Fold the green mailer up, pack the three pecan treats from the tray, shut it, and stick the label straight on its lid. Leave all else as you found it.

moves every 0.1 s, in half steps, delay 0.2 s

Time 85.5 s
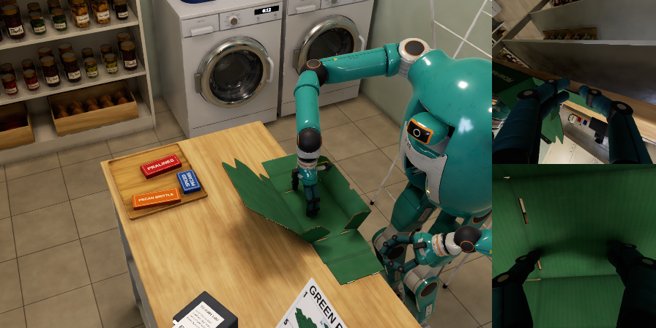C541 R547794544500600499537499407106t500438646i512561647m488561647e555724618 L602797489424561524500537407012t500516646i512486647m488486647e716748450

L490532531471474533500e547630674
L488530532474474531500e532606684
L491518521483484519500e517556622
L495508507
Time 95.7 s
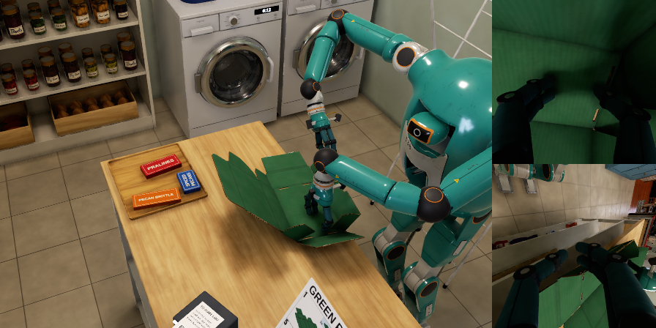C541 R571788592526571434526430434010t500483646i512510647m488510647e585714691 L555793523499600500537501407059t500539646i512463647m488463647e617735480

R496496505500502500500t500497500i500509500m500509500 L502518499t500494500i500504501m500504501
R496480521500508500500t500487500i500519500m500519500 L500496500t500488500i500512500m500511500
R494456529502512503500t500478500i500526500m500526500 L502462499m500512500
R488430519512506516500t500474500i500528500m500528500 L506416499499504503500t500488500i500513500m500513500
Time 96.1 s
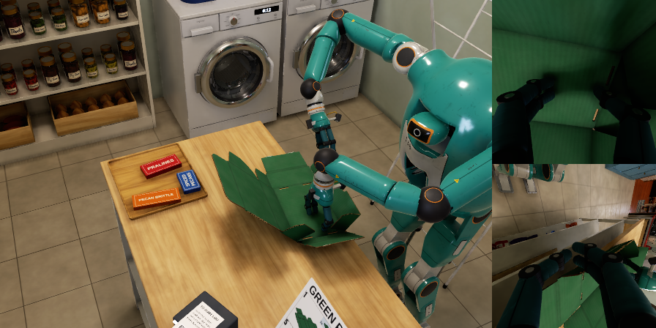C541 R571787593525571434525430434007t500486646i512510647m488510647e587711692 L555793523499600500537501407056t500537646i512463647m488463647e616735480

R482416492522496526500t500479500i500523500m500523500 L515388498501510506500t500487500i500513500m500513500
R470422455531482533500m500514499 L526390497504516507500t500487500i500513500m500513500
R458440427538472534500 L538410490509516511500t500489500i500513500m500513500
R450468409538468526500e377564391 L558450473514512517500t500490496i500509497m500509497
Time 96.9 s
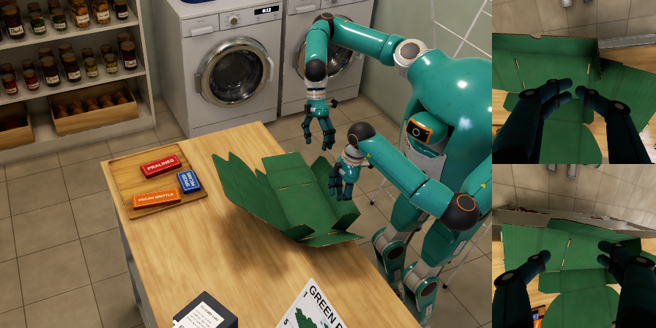C541 R557765578507594466559468426071t500455646i512544647m488544647e567712671 L569764518484598511523515404003t500510644i512490645m488490645e630726460

R460552415531464510500 L586530446527510535500t500507503i500495502m500495502
R470566439523472508500 L562538451523512540500t500508504
R482574460513482506500 L540550454517514546500
R488576475509488504500 L524556458514514548500
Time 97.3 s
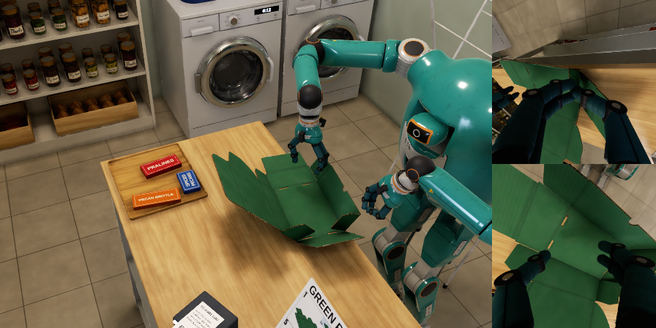C541 R548770556503600492581493441072t500455646i512544647m488544647e554716635 L590767507462587532510539408000t500507643i512493645m488493645e668732441

R492562486 L510554465510512545500
R498546497500498500500 L496552470508512542500
R501538502 L491550475507512540500
R501534502 L486548480506510538500e538582534
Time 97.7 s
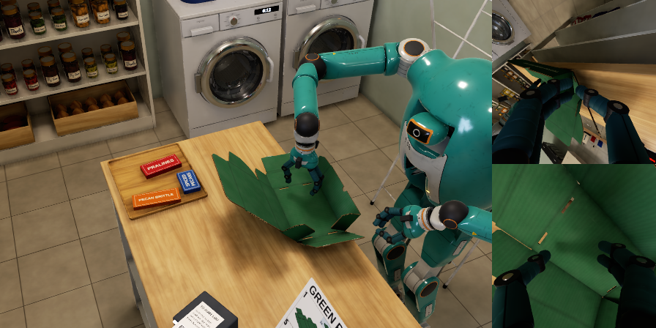C541 R544786549500600500586500450072t500455646i512544647m488544647e555723624 L595779497438563547483547413004t500511645i512490646m488490646e702736442

R500534500 L475550484501510538500e524616551
R500532500 L456544488500508532500e492610551
R500530500 L426526487500506516500
R498524501 L419508491500502500500
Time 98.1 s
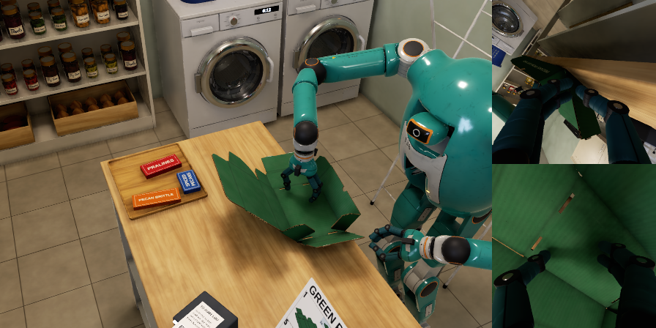C541 R545793550500600500586500450072t500455646i512544647m488544647e555727624 L590789493427542554463542417004t500511645i512490646m488490646e705757451

L450494506500498484500
L481486515502496471500
Rt500499500 L489484518504494463500
R498522501 L488486519506494455500
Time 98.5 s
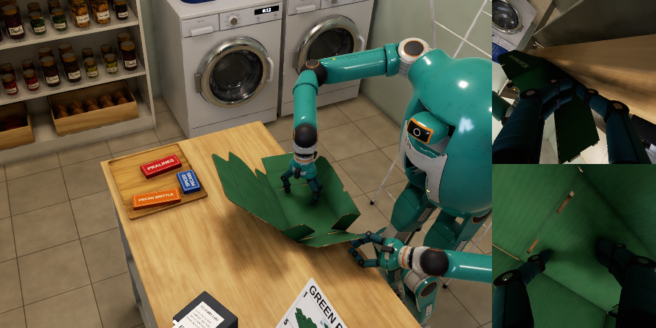C541 R545794550500600499587499450071t500456645i512544646m488544646e556727624 L578790493428542555463543418004t500511645i512490646m488490646e694759450

L485484522507496448500
Ri500500501m500501501 L483482526510498441500m500500501
L480484530513498442500
L481484532512498445500
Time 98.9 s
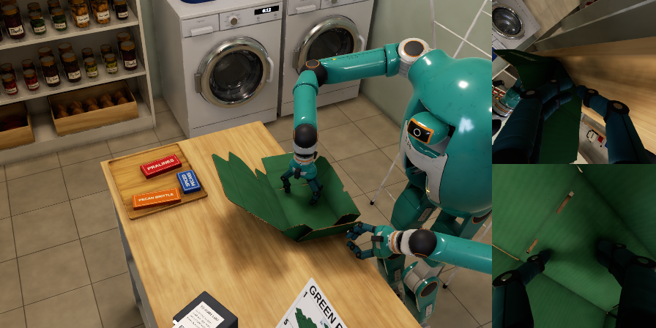C541 R545794549501600499587499450072t500455645i512544646m488544646e555728624 L576787497443561555482556419004t500511645i512490646m488490646e681749445

L481484532502498451500
L482484533491498461500
L485486534484498472500m500499500
L487490533478498482500i500499501
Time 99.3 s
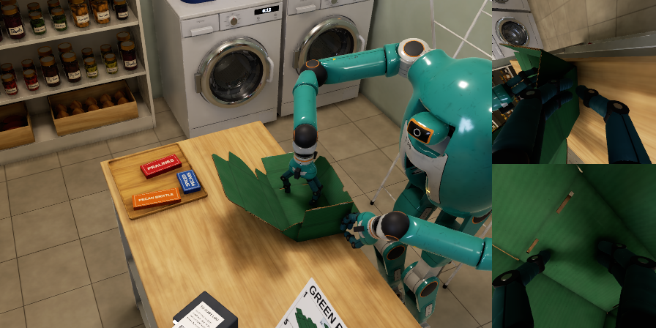C541 R545794549501600499587499450072t500455645i512544646m488544646e555728624 L573784504470575559509563423003t500511645i512490646m488491647e662744447

Rt500499501 L488494535473498490500e444468516
Rm500501502 L488498535473498493500i500498501m500498500e446470519
L488500532474498494500i500497501e448476523
L490500527478500494500i500496502m500496501
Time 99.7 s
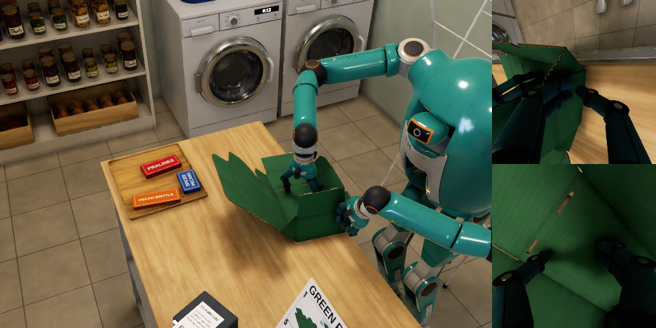C541 R545794549501600499587499450072t500455645i512544646m488544646e555728624 L571782511481587545519549415002t500511645i512492646m488492646e648737450

Ri500501501m500502501 L494502517489500497500i500494502
L497502502503500501500
L503502482519502505500i500493502m500495502
Rm500502501 L507502464530504508500i500493502
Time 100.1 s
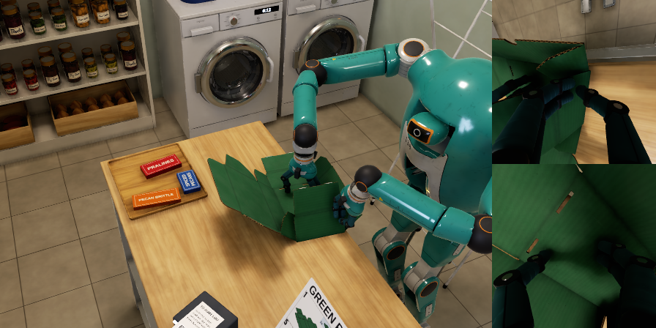C541 R545794549501600499587499450071t500455646i512544647m488543647e555728624 L570782515485594532522535409001t500511645i512493646m488492646e641734453

L508504454530504513500
Rm500502501 L508510454527504519500m500501499
L511516455525504532500i500499500m500502499
L514518455521504548500
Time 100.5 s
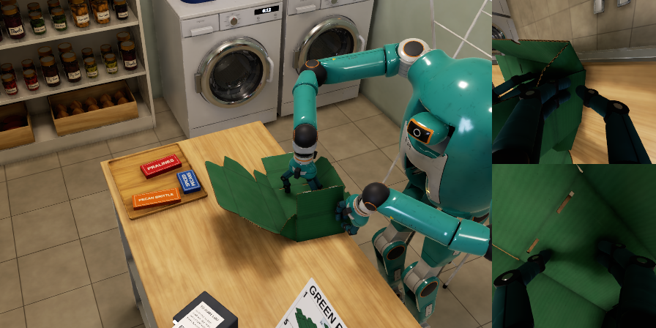C541 R545794549501600499587499450071t500455646i512544647m488544647e555728624 L572782509480586548518551416007t500511645i512487648m488488648e650738449

Rt500498500 L517518458505506562500i500501500
L517516461493504568500i500502499
L513516467489502569500i500503499
L513518470489502562500
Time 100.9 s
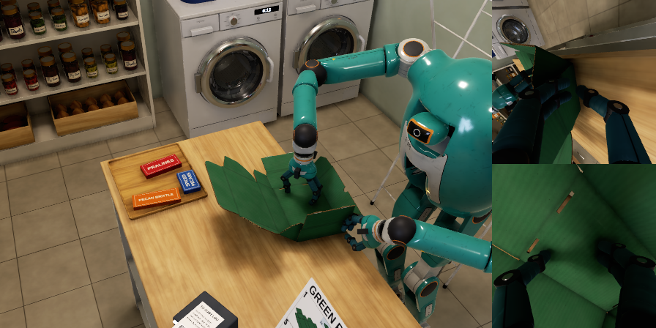C541 R545794549501600499587499450071t500455646i512544647m488544647e555728624 L575785500457568559494563423006t500511645i512487648m488489647e672746445

Rm500503500 L511524471491504549500
L524522477494504534500e562532520
Rt500498500 L562510492497500515500i500501500
L578498504499500505500
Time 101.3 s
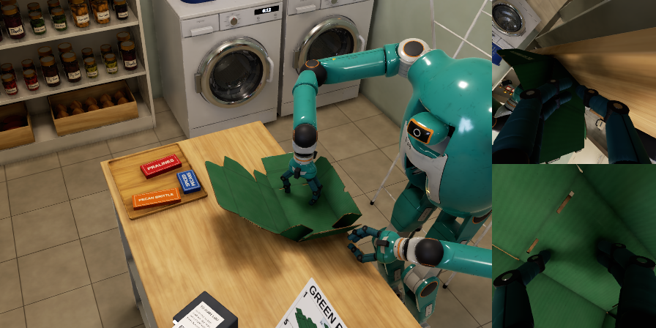C541 R545794549501600499587499450071t500455645i512544647m488544647e555728624 L577788493432547556467548419005t500511645i512489647m488489647e691755448

L547498505
L510500501
hold
hold
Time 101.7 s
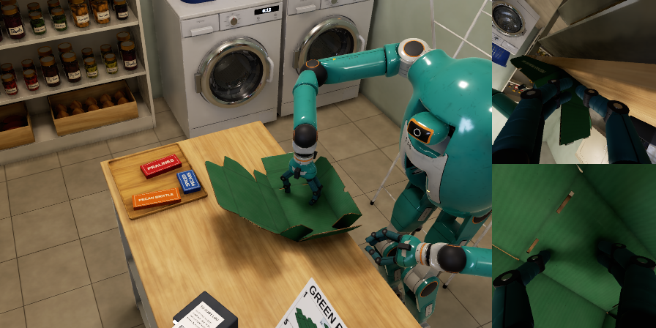C541 R545794549501600499587499450072t500455645i512544647m488544647e555728624 L590789493428542555463544418004t500511645i512490647m488489647e705754449

L497502499
hold
Rt500497501 L495502496
hold
L495502499
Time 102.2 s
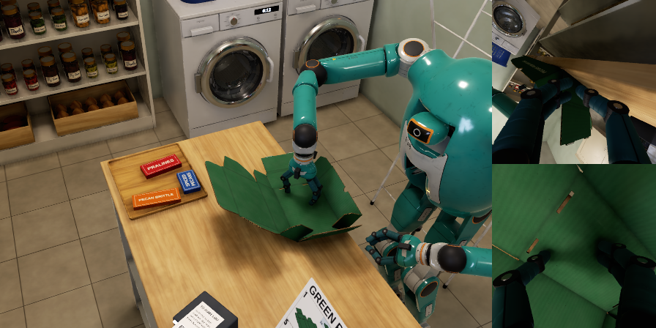C541 R545794549501600499587499450072t500455645i512544647m488544646e555728624 L590789493428542555463544418004t500511645i512490647m488489647e705754449

hold
Rt500497500 L497502499
Rt500499500i500499501m500501501 Lt500502500i500498500m500499500
R498508501t500504500i500495500m500496500 L505492493498496489500t500510500i500490500m500490500
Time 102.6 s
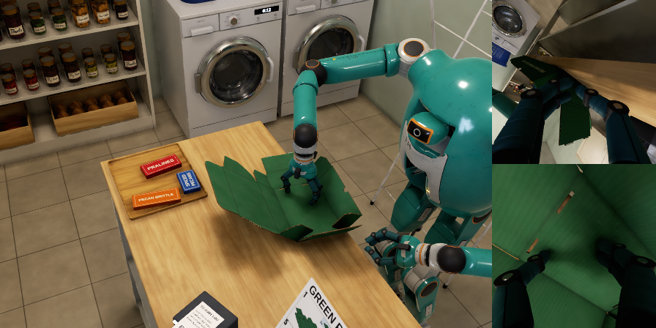C541 R545794549500600499587499450072t500455646i512544647m488544646e555727624 L589789493428542555463544418004t500511645i512490647m488489647e705754449

R498488501m500495500 L513480486497490474500t500518500i500482500m500482500
R498462504500504500500t500505500 L514464488492486463500t500524500i500476500m500476500
R501440506497506499500t500505500i500495500m500495500 L514454496490484455500t500519500i500480500m500481500
R505438513495508499500t500505500i500495500m500495500e497464523 L513452502490484450500m500488500
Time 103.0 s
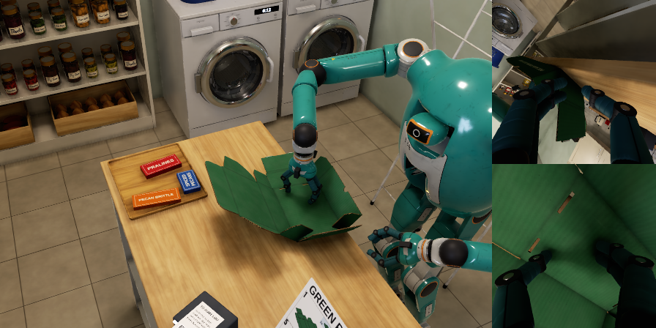C541 R544792549501600500586499450065t500458646i512540647m488540647e555727624 L591786491432552551473546416029t500524646i512478647m488478647e704746445

R506446527490518494500t500505500i500495500m500495500 L504448519486484448500
R511452542483530491500t500505500i500495500m500495500 L491440537483484447500
R515456554477538488500t500505500i500495500m500495500 L478440550483484450500
R516456564473544485500t500505500i500495500m500495500 L456452560480488454500
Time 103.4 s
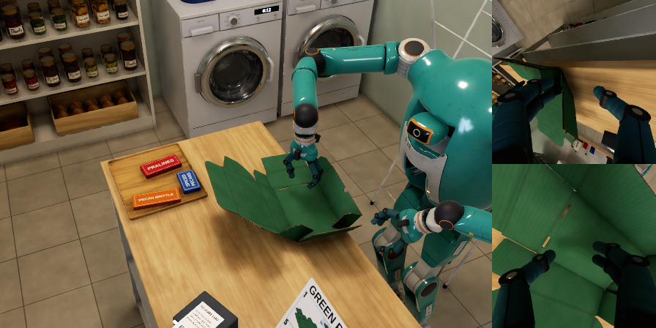C541 R546779554503600493580494440054t500464646i512535647m488535647e554720630 L593775493450578537500543410059t500539646i512462647m488463647e693729439

R521464573471544482500t500505500i500495500m500495500 L431466569477492460500
R529486583469536478500t500505500i500495500m500495500 L414478575475494468500
R533506589468528477500t500506500i500495500m500495500 L405488575476494475500
R537516592468524477500t500506500i500495500m500495500e585478631 L401492573475496477500
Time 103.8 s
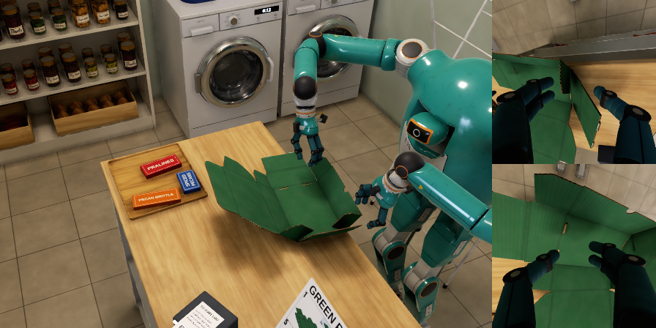C541 R550770568508595471556471422043t500470646i512530647m488530647e559718655 L582765506475595520519525405060t500539646i512462647m488462647e657727444

R539522593466522478500t500506500i500495500m500495500 L404500569476498479500
R539524593465522476500t500506500i500495500m500495500 L410524556483498482500
R540528585468520477500t500506500i500495500m500495500 L418552538492498486500
R540536565477516483500t500506500i500495500m500495500 L427578521497500490500
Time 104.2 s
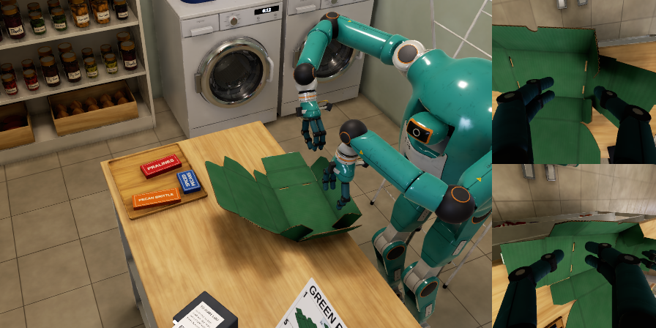C541 R558773588516583446534444424030t500477646i512524647m488524647e577713683 L562764520492600502525504403060t500539646i512462647m488462647e623721466

R544548537484512488500t500506500i500495500m500495500 L441596511500500496500
R545564502t500506500i500495500m500495500 L465600504502500499500
R540566477t500506500i500495500m500495500 L485590502
R526550464t500506500i500495500m500495500 L496568500
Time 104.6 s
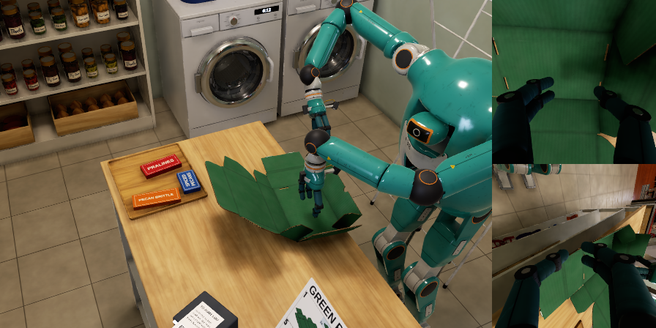C541 R567781599518571432518430431017t500484646i512518647m488518647e592704695 L547781525500600499526499403060t500539646i512462647m488462647e612725485

R512530465500500500500t500506500i500495500m500495500 L499544498
R504514479t500506500i500495500m500495500 L500528500500500500500
R501506495i500495500m500495500 L500518500
Ri500495500m500495500
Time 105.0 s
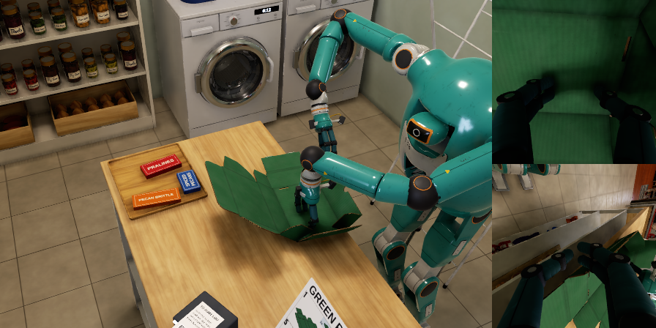C541 R572790592518571431518429432004t500492646i512512647m488512647e588714694 L546793525499600500525500403059t500539646i512462647m488463646e612733488

Ri500495500m500495500 L501518497
Rt500503499i500498499m500498499 Lm500498500
Rt500516491i500488494m500488494 Lt500499500
Rt500526483i500480489m500480489 Li500498501m500497501
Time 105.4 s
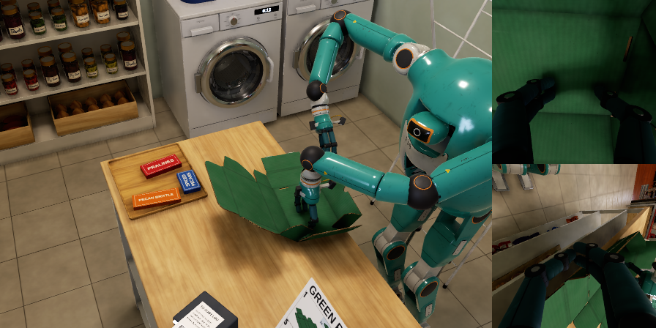C541 R572791592518571432518429432000t500495646i512507647m488507647e588715694 L546793525499600500525500403059t500540645i512463646m488463646e612733489

Rt500525483i500480489m500480489
Rt500517489i500486493m500486493
R498500501t500510494i500492496m500492496 Li500498501m500497501
Rt500504498i500497499m500497499 Lt500499500
Rt500498501i500502501m500502501
